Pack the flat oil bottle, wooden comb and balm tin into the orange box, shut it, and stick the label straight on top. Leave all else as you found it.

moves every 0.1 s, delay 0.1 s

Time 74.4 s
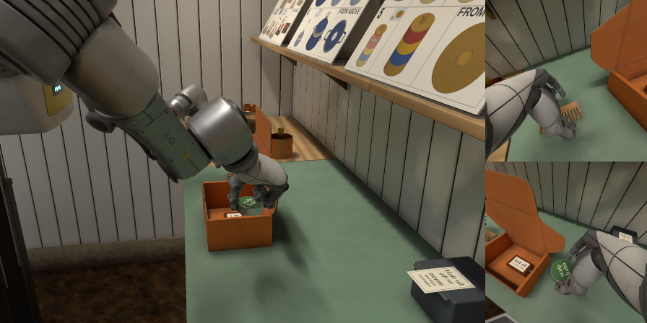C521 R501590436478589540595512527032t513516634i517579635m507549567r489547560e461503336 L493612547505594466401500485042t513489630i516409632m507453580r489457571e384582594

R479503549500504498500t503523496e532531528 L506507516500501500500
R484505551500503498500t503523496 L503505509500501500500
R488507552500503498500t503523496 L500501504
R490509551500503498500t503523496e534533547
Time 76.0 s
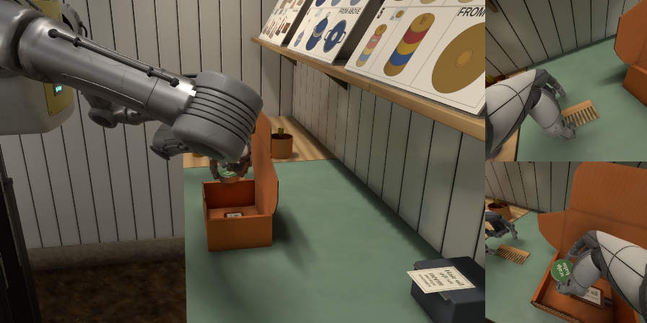C521 R492600496491590542599504514032t513516634i517579635m507549567r489547560e491536387 L495615553505594466401500486042t513489630i516409632m507453580r489457571e385580596

hold
R499498498 L499499498
hold
L500499498
hold
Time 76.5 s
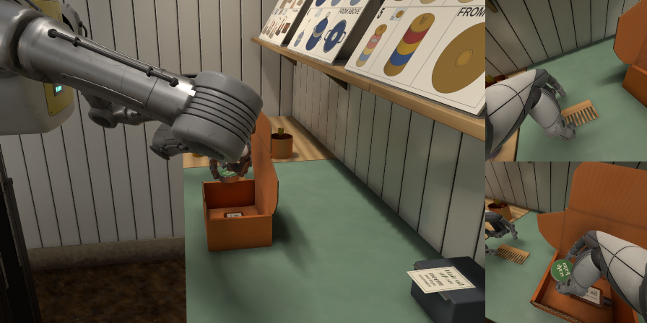C521 R492600496491590542599504514032t513516634i517579635m507549567r489547560e491536387 L495615552505594466401500486042t513489630i516409632m507453580r489457571e385580595

L499499499
hold
R500499500 L500499500 B499500500
R502499502 L502499502 B497499499
R503499504 L503499504 B495498498
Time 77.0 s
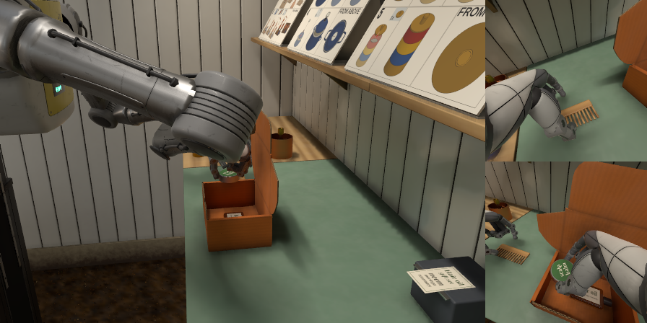C521 R492600496491591542599504514032t513516634i517579635m507549567r489547560e490536387 L496615553505594466401500486042t513489630i516409632m507453580r489457571e385580595

R505499504500499499500 L503498505500499500500 B493498497
R506499505 L505498506 B491498496
R508499507500499500500 L506499507 B489497496
R509499509 L507499508500499500500 B488497495
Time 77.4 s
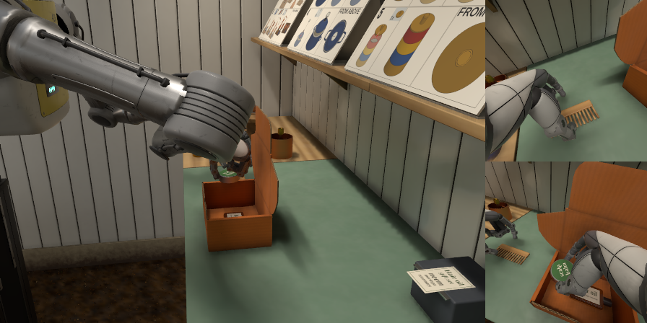C521 R492600496491591541599503514032t513516634i517579635m507549567r489547560e487535386 L496615553504594466401500487042t513489630i516409632m507453580r489457571e384579594

R510499509500499500500 L508499509 B487496495
R511499510e504494510 L509499510500499499500 B486496494
R512498511500499500500e505493511 L509499511501498499500 B485496494
R512498511e504495510 L509498512 B485496494
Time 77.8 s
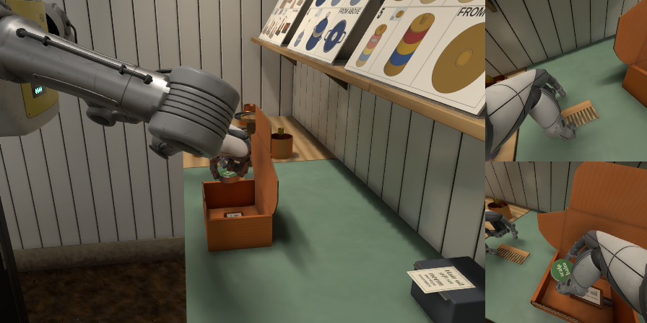C521 R492600496491591541599504514032t513516634i517579635m507549567r489547560e482533386 L496615552505594466401500486042t513489630i516409632m507453580r489457571e383578592

R512499511500499499500e503497510 L509498511500499500500 B485496494
R512499511501498499500 L510498511500499500500 B485496494
R512499510 L509499511500498500500 B485496494
R511498509500499500500 L509499511 B486496494
